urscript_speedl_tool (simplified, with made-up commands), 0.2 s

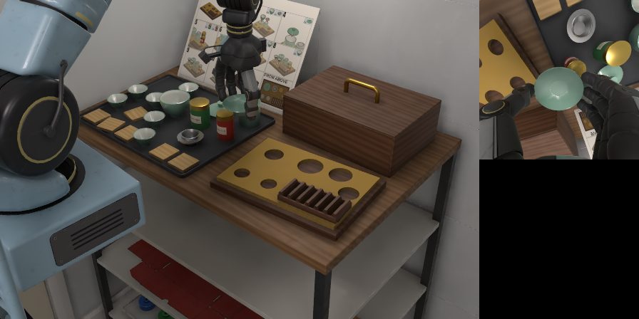R -18 713 1327, -1 100 3, -38 -3 92, 91, tips 0 -58 176, 30 49 178, 0 56 178, -30 49 178. Base. Camera 838, -2 56 83, 100 3 0

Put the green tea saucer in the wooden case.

speedl(in_tool([-0.058, -0.228, 0.004, 0.00, 0.00, 0.00]), a=5)
rq_move(128)
set_thumb([0.000, 0.000, 0.000])
set_index([0.000, 0.000, 0.000])
set_middle([0.000, 0.000, 0.000])
set_ring([0.000, 0.000, 0.000])
set_base([0.000, 0.000, 0.00])
